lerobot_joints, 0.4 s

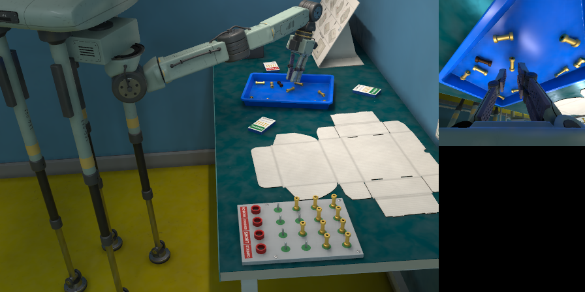R joints -35 101 -100 33 -74 113 6, 625 479 62, -16 -30 -94, 88 -47 0, 22. Torso joints 535. Base. Camera 1121 -1182 839, -38 76 -53, 91 41 -7
{"j1.pos": -35.5, "j2.pos": 100.6, "j3.pos": -100.3, "j4.pos": 32.7, "j5.pos": -73.9, "j6.pos": 113.3, "j7.pos": 5.9, "grip.pos": 18, "t1.pos": 534.6, "forward.pos": 0.0, "left.pos": 0.0, "turn_left.pos": 0.0}

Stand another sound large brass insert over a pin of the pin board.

{"j1.pos": -34.9, "j2.pos": 99.5, "j3.pos": -100.4, "j4.pos": 33.9, "j5.pos": -74.2, "j6.pos": 111.9, "j7.pos": 6.4, "grip.pos": 18, "t1.pos": 534.6, "forward.pos": 0.0, "left.pos": 0.1, "turn_left.pos": 0.0}
